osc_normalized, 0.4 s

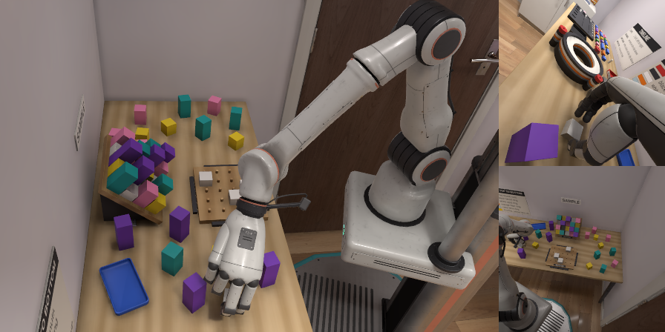R 427 384 42, 17 5 -99, -13 99 3, 46, tips 21 33 176, 34 100 178, 9 100 178, -14 57 94, -30 55 84. Base. Camera 381 932 892, 8 -75 -66, -97 -20 12

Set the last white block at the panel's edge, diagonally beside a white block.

[0.003, 0.003, -0.091, 0.000, 0.000, 0.000, 0.47, 0.003, 0.028, 0.001, 0.000, -0.040, 0.003, 0.000, -0.031, 0.000, 0.000, 0.000, 0.000, 0.000, 0.000, 0.000, 0.000, 0.000, 0.000]
